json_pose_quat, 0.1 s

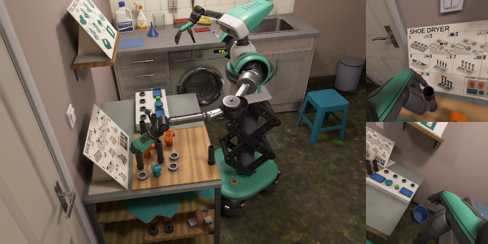R 340 -346 360, 1 20 -98, 100 0 1, 96, tips 15 -12 123, 21 106 124, 4 106 125, -13 107 122, -28 104 102. L 677 469 139, 25 -39 -89, -84 -54 0, 17, tips 15 -24 125, 15 -69 126, 6 -43 75, -10 -41 66, -21 -39 60. Base. Camera 503 1637 1118, -4 -81 -58, -99 9 -6
{"right": {"position": [0.340, -0.346, 0.360], "rotation": [0.068, -0.703, -0.704, -0.073], "gripper": 0.096, "thumb": [0.015, -0.012, 0.123], "index": [0.021, 0.106, 0.124], "middle": [0.004, 0.106, 0.125], "ring": [-0.013, 0.107, 0.122], "little": [-0.028, 0.104, 0.102]}, "left": {"position": [0.677, 0.469, 0.139], "rotation": [0.114, 0.851, -0.468, 0.210], "gripper": 0.017, "thumb": [0.015, -0.024, 0.125], "index": [0.015, -0.069, 0.126], "middle": [0.006, -0.043, 0.075], "ring": [-0.010, -0.041, 0.066], "little": [-0.021, -0.039, 0.060]}, "base": [0.000, 0.000, 0.000]}

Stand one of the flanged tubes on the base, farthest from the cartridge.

{"right": {"position": [0.341, -0.346, 0.360]}, "left": {"gripper": 0.001, "thumb": [0.015, -0.031, 0.123], "index": [0.015, -0.063, 0.124], "middle": [0.006, -0.043, 0.073], "ring": [-0.010, -0.041, 0.064], "little": [-0.021, -0.039, 0.058]}}
